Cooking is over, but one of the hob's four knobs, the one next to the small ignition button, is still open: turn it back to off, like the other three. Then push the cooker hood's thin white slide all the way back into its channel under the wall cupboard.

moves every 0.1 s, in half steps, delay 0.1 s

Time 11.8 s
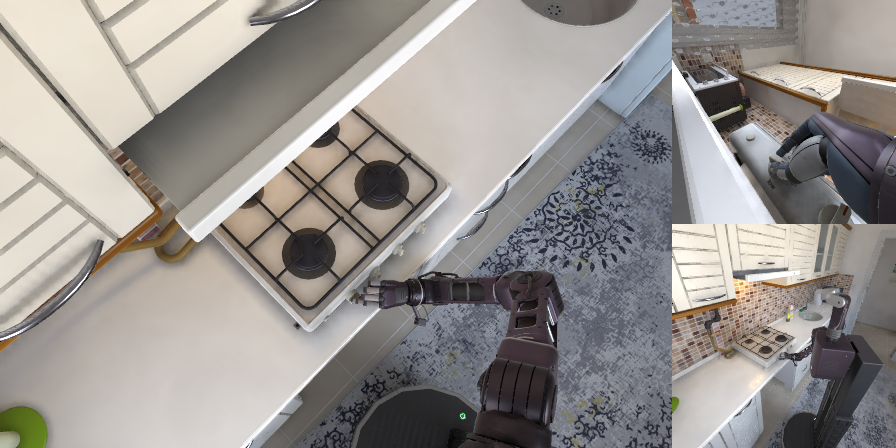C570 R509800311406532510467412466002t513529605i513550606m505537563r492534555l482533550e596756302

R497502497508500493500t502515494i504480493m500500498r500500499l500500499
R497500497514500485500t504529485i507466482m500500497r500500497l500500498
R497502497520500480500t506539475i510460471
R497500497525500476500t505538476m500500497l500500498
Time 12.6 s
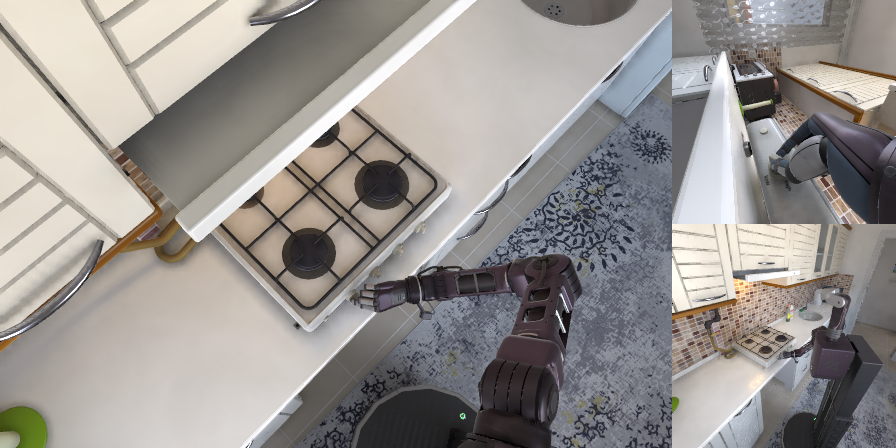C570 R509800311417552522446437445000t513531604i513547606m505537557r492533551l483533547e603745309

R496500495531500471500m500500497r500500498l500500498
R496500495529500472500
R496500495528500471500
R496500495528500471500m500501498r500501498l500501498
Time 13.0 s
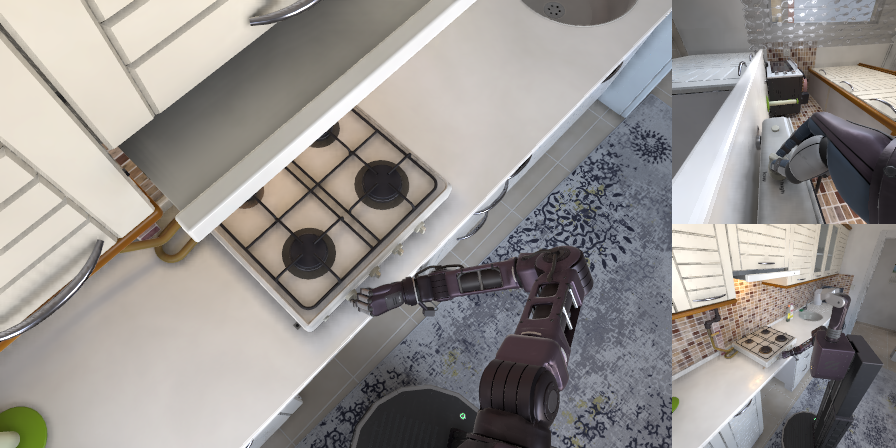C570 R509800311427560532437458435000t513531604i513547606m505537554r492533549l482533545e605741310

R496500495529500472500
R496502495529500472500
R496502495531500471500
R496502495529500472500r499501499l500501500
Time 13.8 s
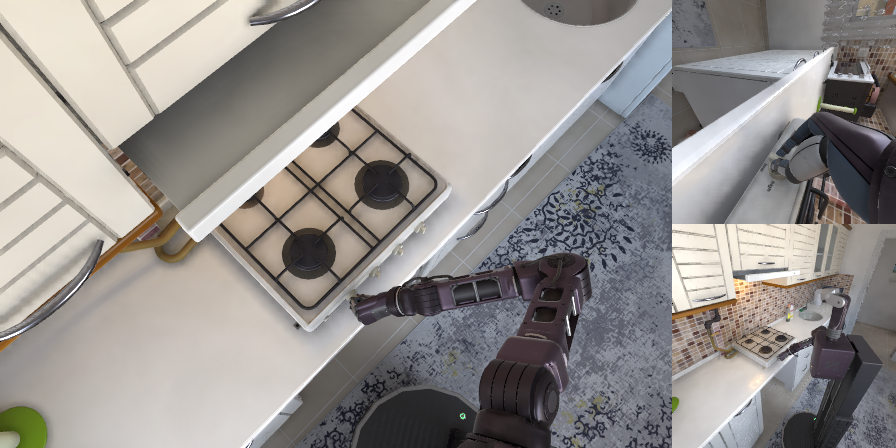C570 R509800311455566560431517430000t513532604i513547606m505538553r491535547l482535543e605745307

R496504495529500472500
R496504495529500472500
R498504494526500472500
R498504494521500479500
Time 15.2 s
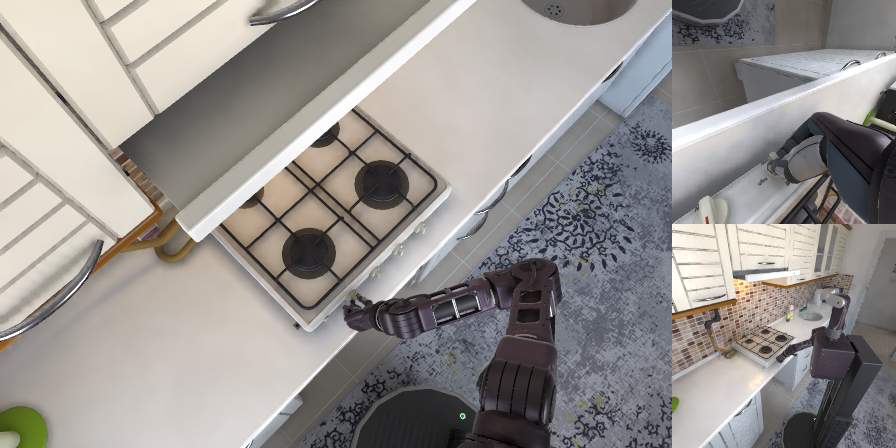C570 R508800311471557577441552439002t516528605i513548606m505538553r491536547l482535543e595752308

Rt498495499i499507499m500498503r500500501l500499503
Rt497496500i499506500m500499503r500498505
Rt497498500i500504500m500499506r500499504l500499503
R499502498t498500500i500501500m500501504
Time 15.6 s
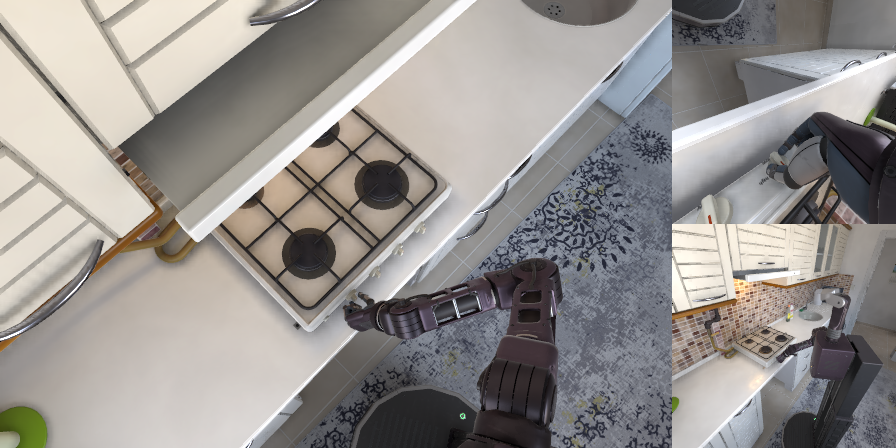C570 R508800311472557577441553439011t514523604i512556605m505537555r491534550l481534546e596752307

Ri500499500m500500503r500500502l501498503
R500502497m500500502
R509502489m500500502r500500502
R519500479i500499500r500500502l500500501
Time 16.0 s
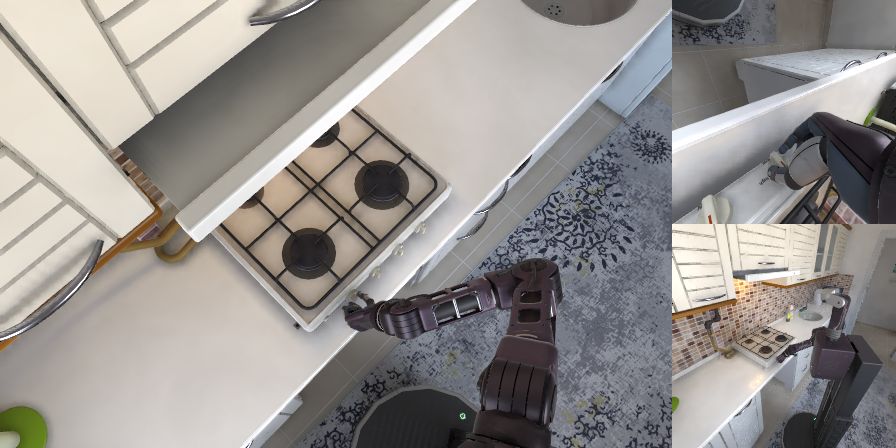C570 R508800311472557577441553439010t513523604i513556605m506536559r491534552l482532548e596752307

R526492472m500500502
R526482469r500500502l500501501
R519470479498500501500m500500502
R503462492496500501500
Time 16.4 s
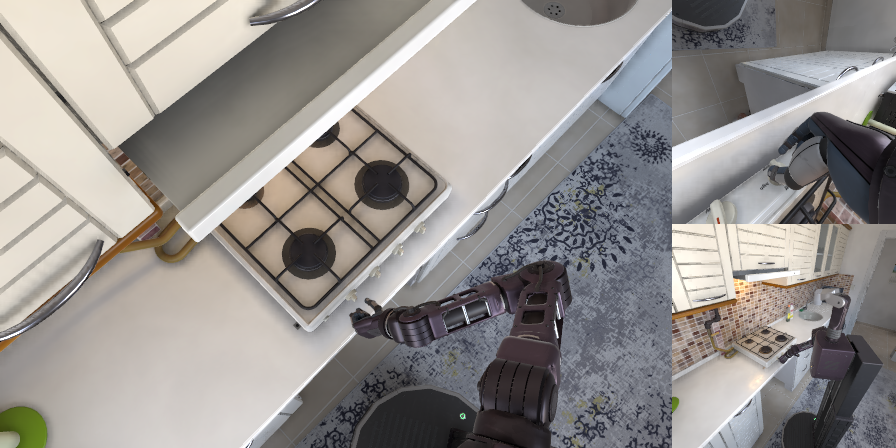C570 R514797305471557577441552439010t513524604i513555605m506536562r491534555l482533550e601750306

R484450509490502503500
R467440523487502506500
R453426535481502508500e472444553
R447416540479504510500
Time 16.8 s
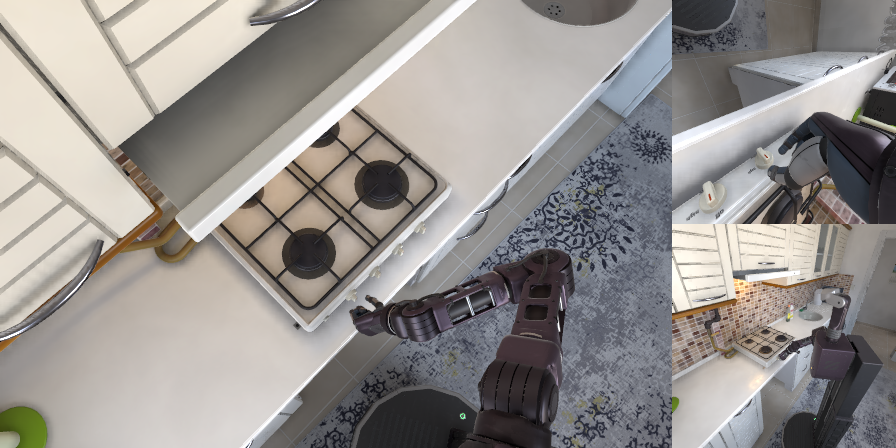C570 R512788307471561573439547436010t513524604i513555605m506537563r491534555l482533550e599744312

R446408541479504510500
R449404539481504511500
R452400536482504513500
R458398531483504514500
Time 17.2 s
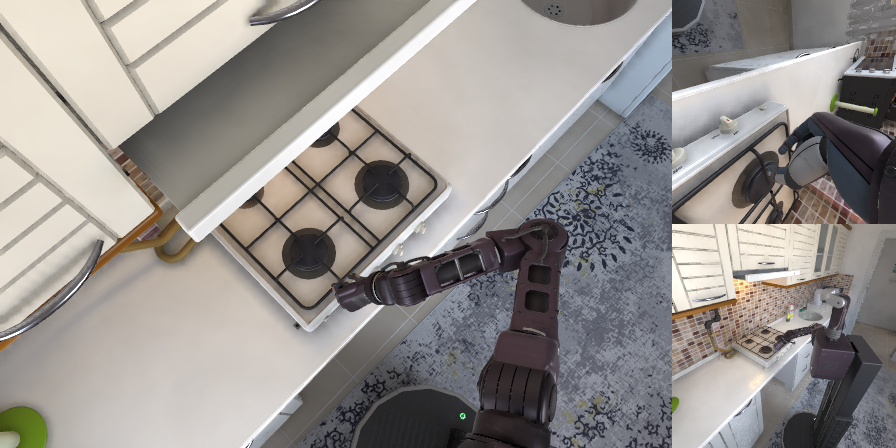C570 R500767316467570564434531432010t513524604i513555605m506537563r491534555l482533550e591729323

R464394526485504516500
R470394520487504516500
R476392515489504518500
R482388513490502519500
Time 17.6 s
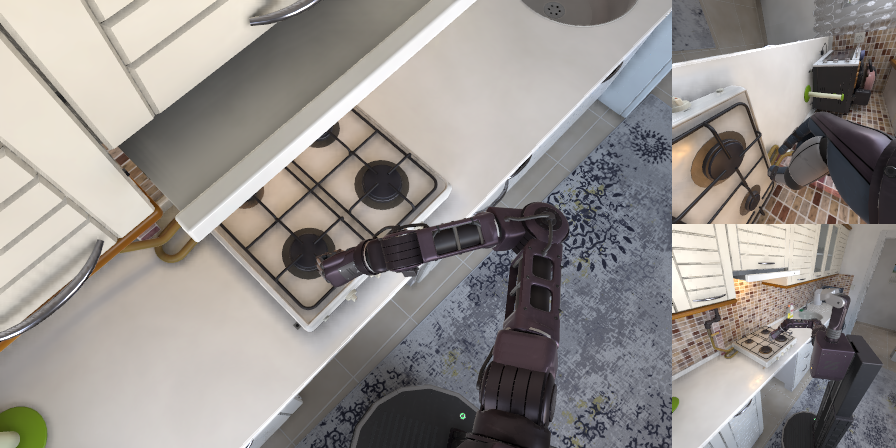C570 R494748321462572558430518431010t513524604i513555605m506537563r491534555l482533550e588724325

R487386509493502519500
R492388507496502520500
R497388503497502521500
R501386502495502522500
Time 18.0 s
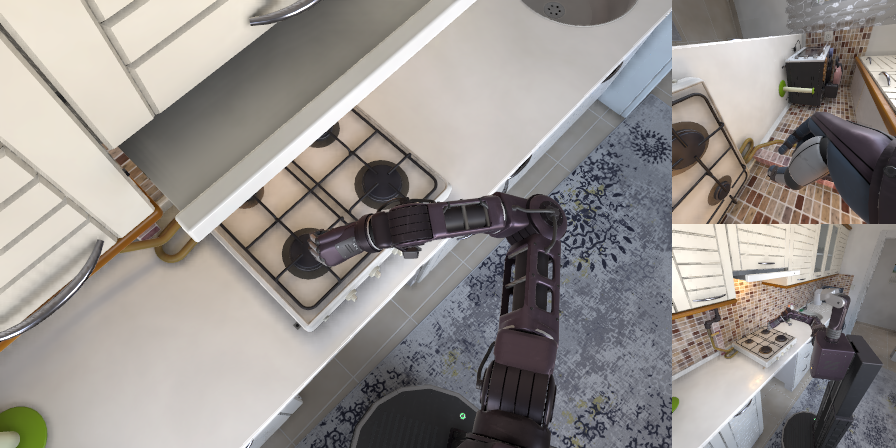C570 R491721324452569554427503432010t513524604i513555605m506537563r491534555l482533550e585718327

R506388498497500521500
R510388497498500523500
R512388495500502524500
R516388494501502523500
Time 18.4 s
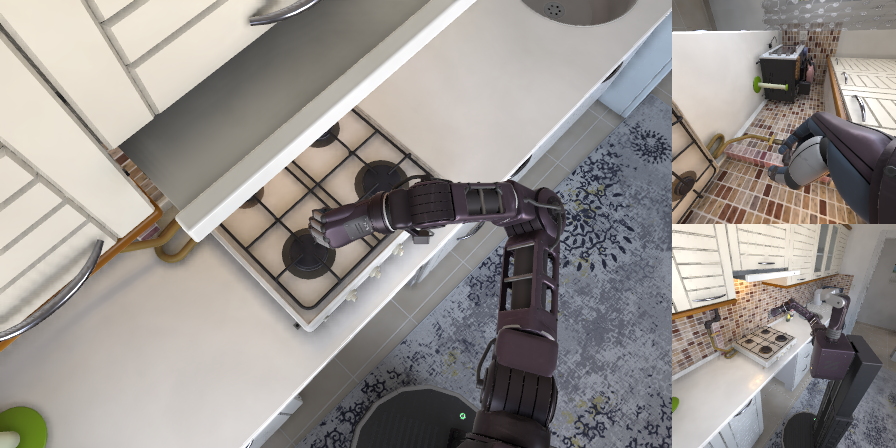C570 R491700324443563553427492432010t513524604i513555605m506537563r491534555l482533550e584713328

R519390492504502523500
R522388492502502524500
R523390490502502524500
R528392489504502523500
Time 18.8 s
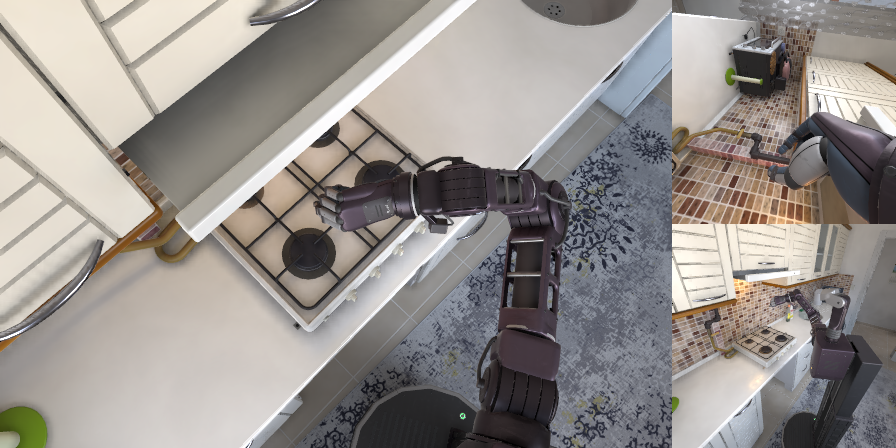C570 R495677323434552554429480433010t513524604i513555605m506537563r491534555l482533550e583705329

R529394488505502522500
R532392488507502523500
R534396487507504523500
R531404487507504523500
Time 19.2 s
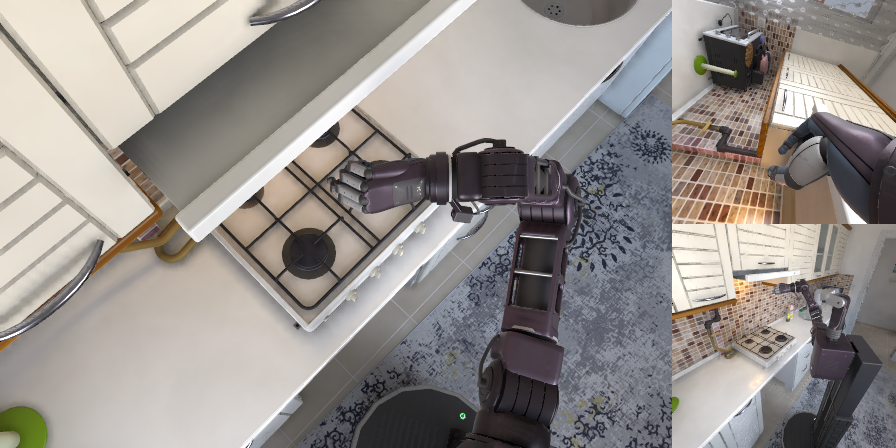C570 R501654321428540557432471433010t513524604i513555605m506537563r491534555l482533550e584695328

R523416490506504519500
R516434497505502515500e499466493
R501452507503502510500
R486472517502502509500
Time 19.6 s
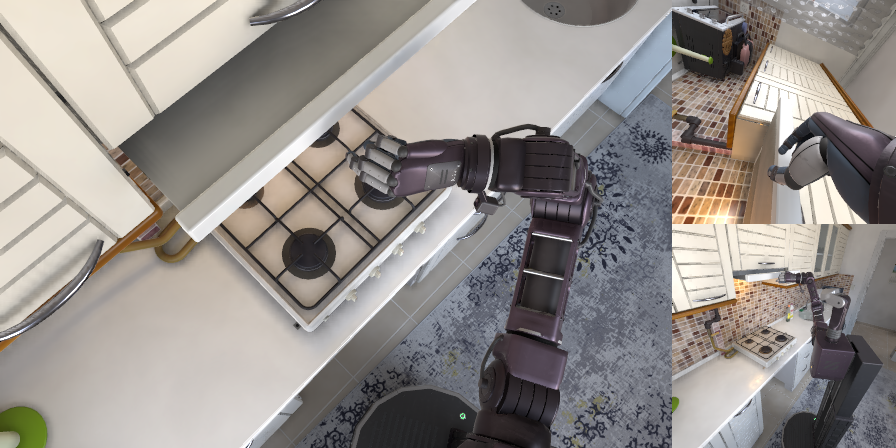C570 R507635320425527560434465433010t513524604i513555605m506537563r491534555l482533550e586686326

R472486526
R465498530
R462502533
R461502534
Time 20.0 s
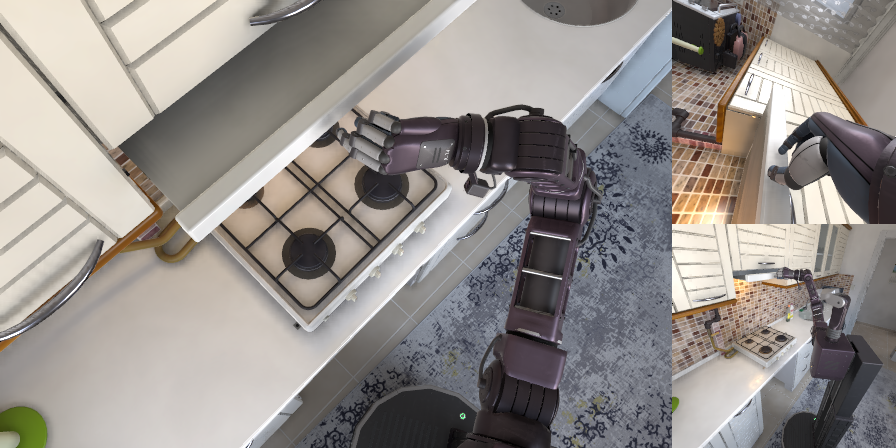C570 R502631326424524560435463434010t513524604i513555605m506537563r491534555l482533550e584683326

R454502539
R442506549t498501500
R435508556t497501500
R436508555t496501500
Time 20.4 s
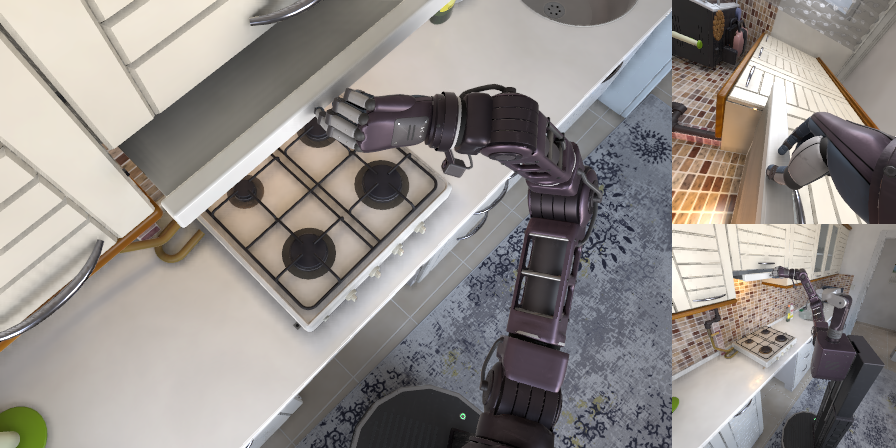C570 R496630332424524560435463433010t515523604i513554605m506537563r491534555l482533550e582681325

R442506549
R447506546t496501500
R455506536
R462506530
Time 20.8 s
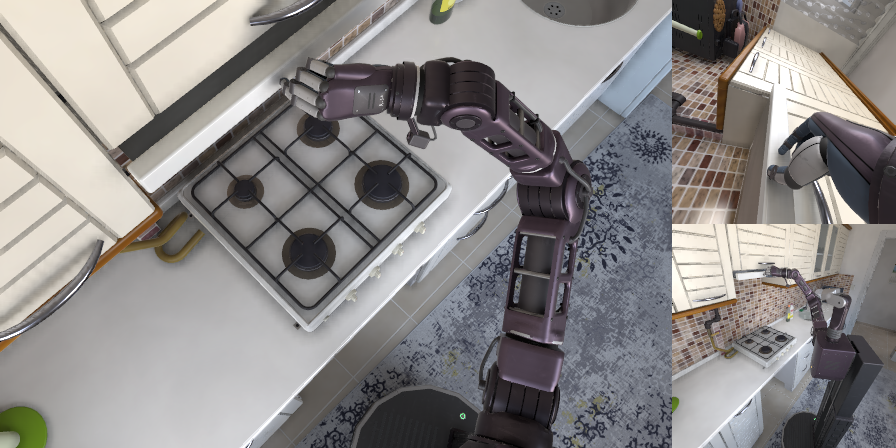C570 R484631343424524560435463434010t514524604i513555605m506537563r491534555l482533550e576676325

R469504522t496501500
R473504518
R476504515
R478504514
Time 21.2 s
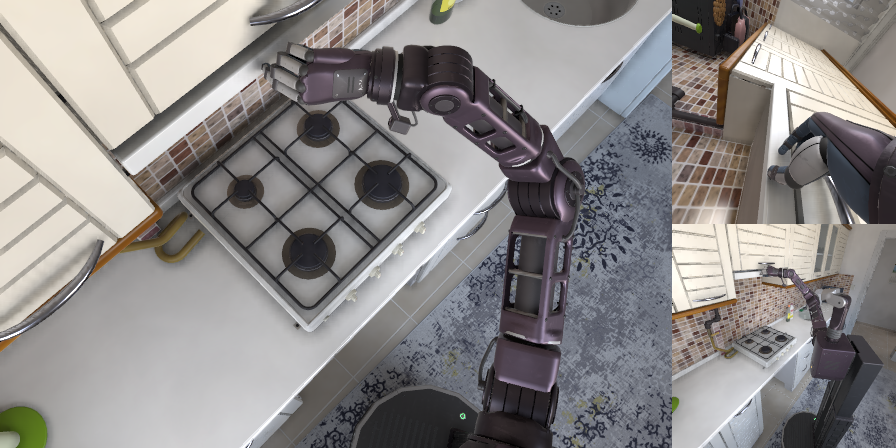C570 R480631347424524561435463434010t513524605i513555605m506537563r491534555l482533550e573674324

Rt495502500
R479508513
Rt493502500
Rt492502500
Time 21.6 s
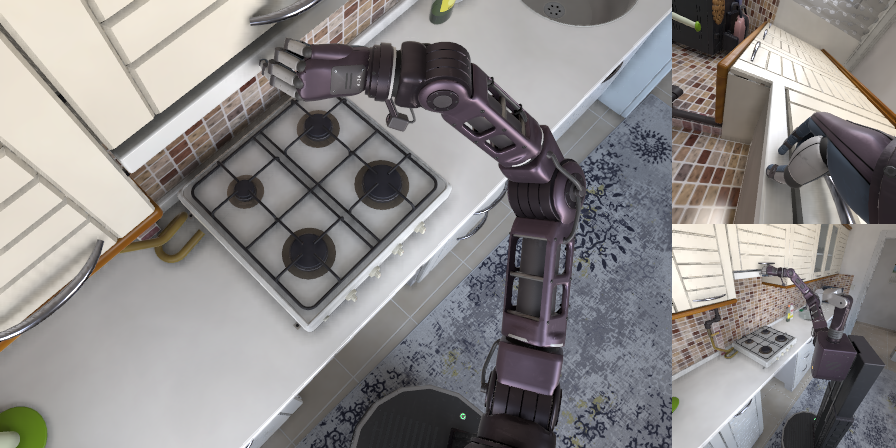C570 R480630347424524561435462434009t515524605i513554605m506537563r491534555l482533550e572673324

hold
R484514506t493487500i500511500
R493516495t493473499i500521500
R511516482t495469498
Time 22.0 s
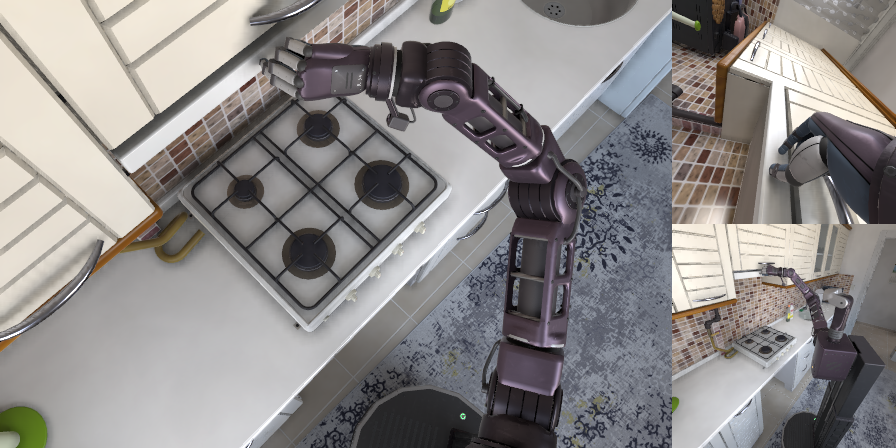C570 R480630347424523561435462434009t512526605i513557606m506537563r491534555l482533550e572673324

R538516465t498470497
R558510445t503490499
R562506434t505503501
R551506440t505508502
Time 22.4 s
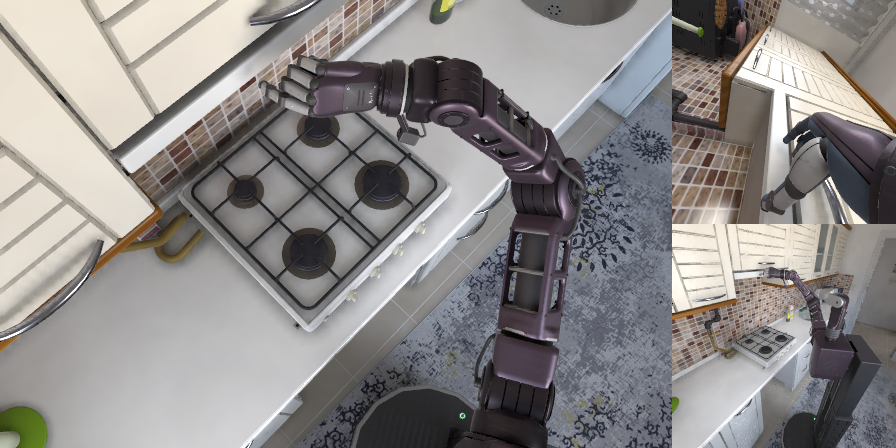C570 R485633342424524561435462434049t507494603i513575605m506537563r491534555l482533550e578678325

R533508459
R516508479t502504500
R505504493
hold
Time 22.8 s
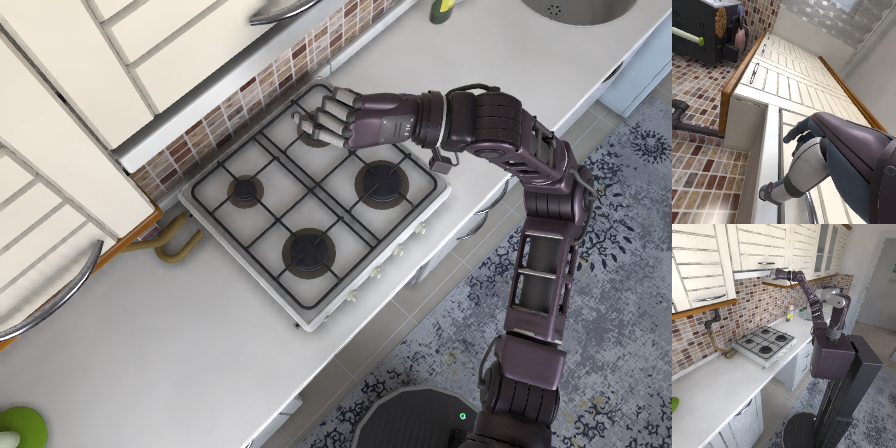C570 R494634333424524561435463434041t513503604i513575605m506537563r491534555l482533550e582683326

hold
R499502493
hold
hold
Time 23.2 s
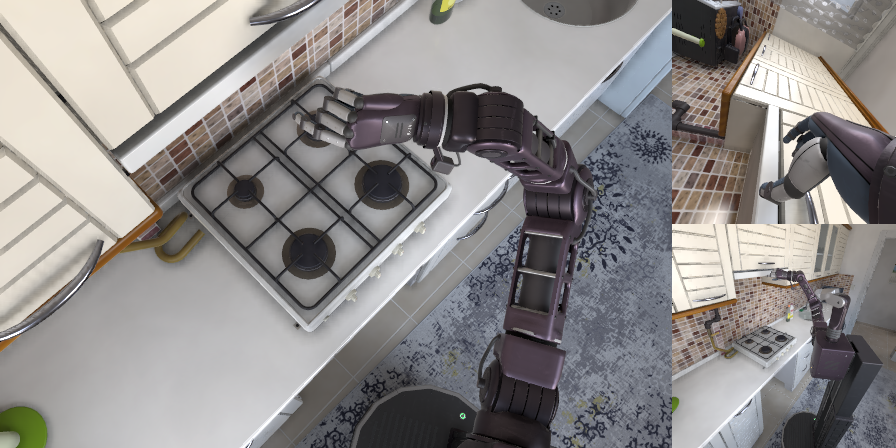C570 R494634333424524561435463434040t513503604i513575605m506537563r491534555l482533550e582683326

R499502498
hold
hold
hold
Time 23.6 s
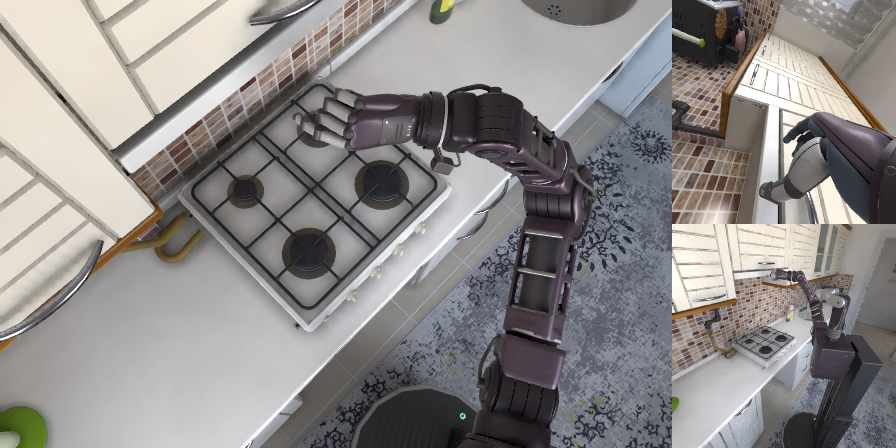C570 R494634333424524561435463434040t513503604i513575605m506537563r491534555l482533550e582683326

hold
hold
hold
hold
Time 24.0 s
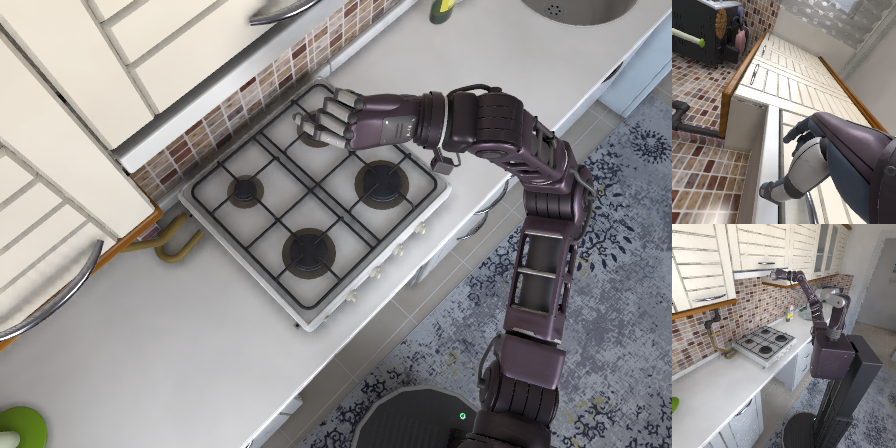C570 R494634333424524561435463434040t513503604i513575605m506537563r491534555l482533550e582683326

done
